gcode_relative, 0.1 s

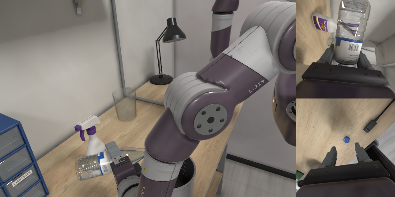R 382 -98 1016, 14 4 -99, -67 -73 -13, 58. L 517 333 1080, 84 -55 -2, 7 7 100, 65. Camera 166 676 1513, 48 -75 -47, -86 -51 -6

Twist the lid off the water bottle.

T1 G91 G1 X-3.7 Y-6.3 Z16.6 A0.7 B-2.9 C-0.9 S57.6
T2 G91 G1 X0.2 Y0.2 Z1.0 A0.6 B-0.9 C0.0 S60.5
